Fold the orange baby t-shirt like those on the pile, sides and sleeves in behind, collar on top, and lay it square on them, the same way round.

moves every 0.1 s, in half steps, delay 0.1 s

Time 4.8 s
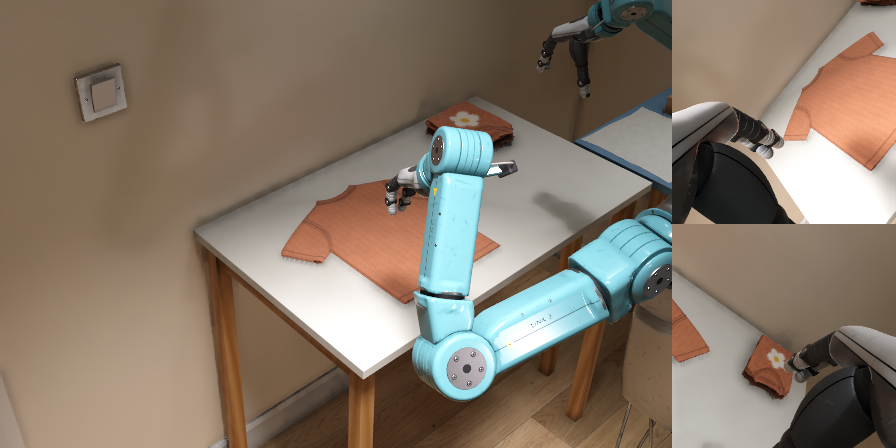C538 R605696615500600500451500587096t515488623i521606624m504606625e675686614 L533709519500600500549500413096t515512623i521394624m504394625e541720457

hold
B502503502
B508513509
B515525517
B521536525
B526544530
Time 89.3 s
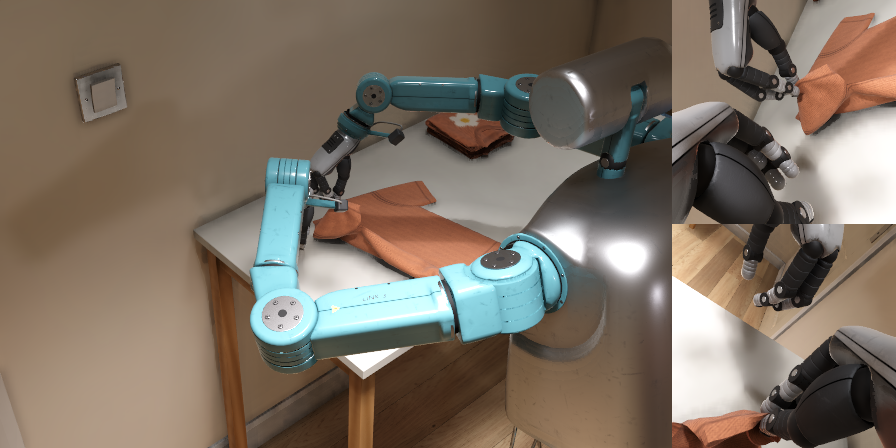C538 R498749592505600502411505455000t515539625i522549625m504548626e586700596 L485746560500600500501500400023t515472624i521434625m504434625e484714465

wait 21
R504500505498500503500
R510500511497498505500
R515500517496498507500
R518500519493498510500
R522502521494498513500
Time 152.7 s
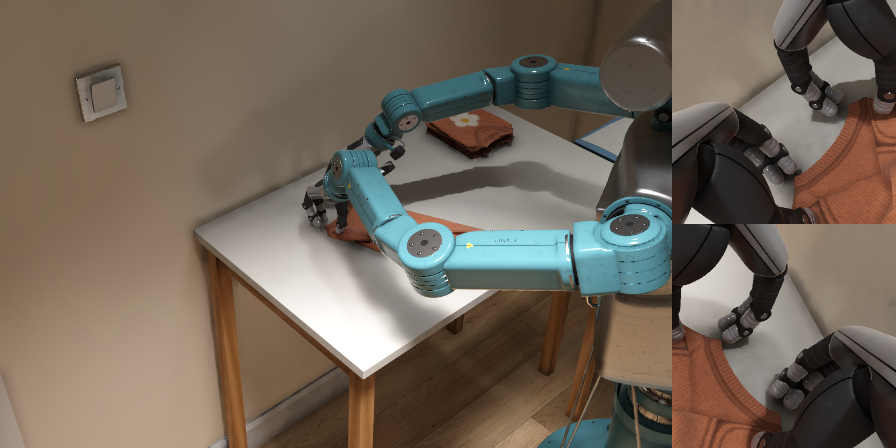C538 R506771624502599489401503514033t515522624i521571626m504571625e599715647 L497772602510599506572496431034t515478624i521429625m504428625e538724515

hold
R500502500 L500504500
R500502500 L500502500
hold
hold
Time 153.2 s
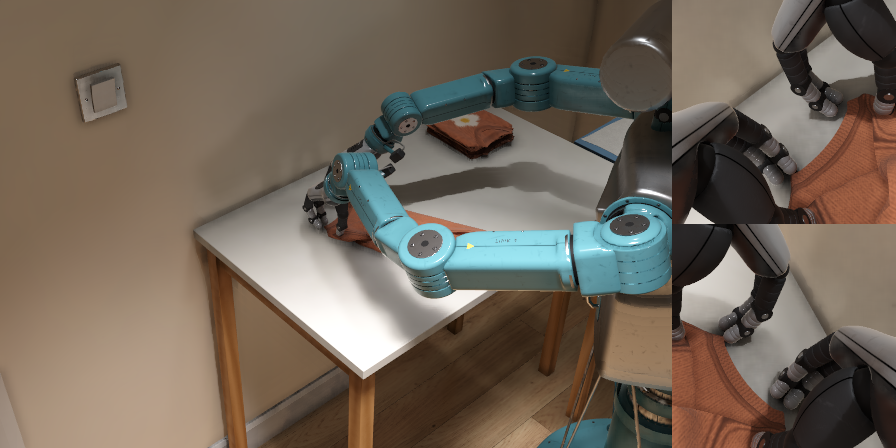C538 R506773624502599489401503514033t515522624i521571626m504571625e599716647 L497773602510599505572497431034t515478624i521429625m504428625e538724516

hold
hold
hold
L497500499
Rt500500501
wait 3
R503502501t500505500i500496500m500497500 L501502497501500502500t500497500i500501500m500502500
R506502498499500503500t500507500i500494500m500495500 L504502495502500503500t500495500i500504500m500505500
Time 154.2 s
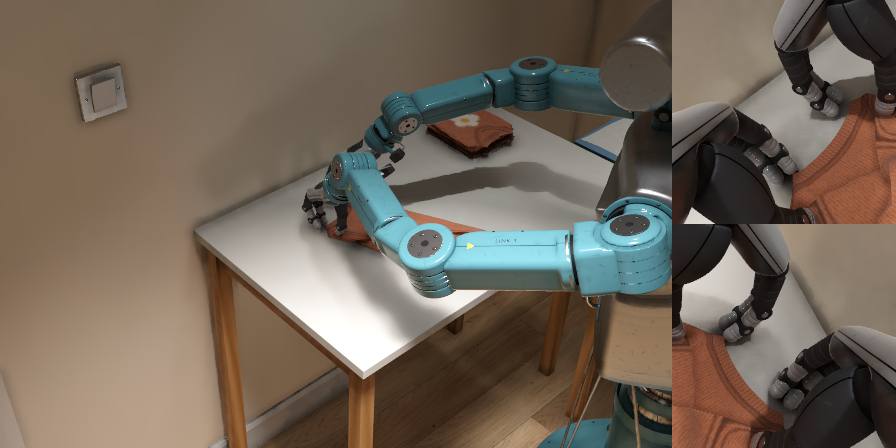C538 R506773624502599489401503514033t515523625i521571626m504571625e599716647 L497773602510599505572497431034t515478624i521429625m504428625e538724516

R509504499t500507500i500494500m500495500 L506502494
R506504498501500502500t500507499i500493500m500495500 L505502497t500496500i500504500m500505500
R504504499t500507499i500493500m500495500 L504504495t500496500i500504500m500505500
R504504499t500507500i500493500m500495500 L504502495i500504500m500505500
R507504500t500505500i500493500m500494500 L504502495t500497500i500504500m500505500
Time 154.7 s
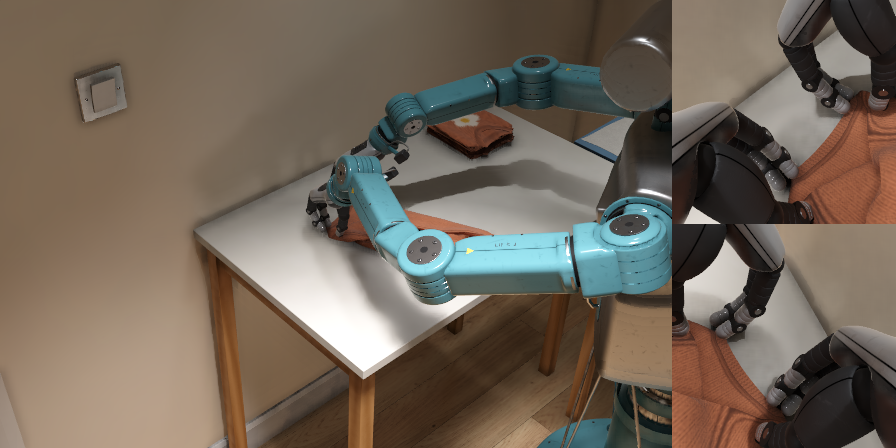C538 R508773624501599490401502514015t515531625i521560626m504564626e601716649 L498773601508599506572498431021t515471624i521435625m504436625e538725513

R507504500t500505500i500493500m500494500 L505502497t500497500i500504500m500505500
R506504498t499506499i500493499m500494499 L505502497t500497500i500504500m500505500
R506504498t499506499i500492498m500494499 L504502495t500497500i500504500m500505500
R506504498t499506500m500494500 L504502495t500497500i500504500m500505500
R504504499i500495499m500495500 Li500504500m500505500
